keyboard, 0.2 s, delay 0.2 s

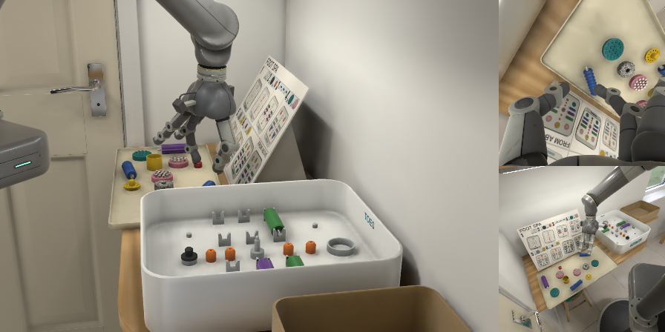R -91 427 1238, -8 99 7, -75 -10 66, 42, tips 0 -34 176, 30 124 158, 0 32 178, -30 122 159. Base. Camera 539, 0 34 94, 100 0 0

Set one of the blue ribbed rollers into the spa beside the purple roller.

> a3 f18 w10 q5 x1
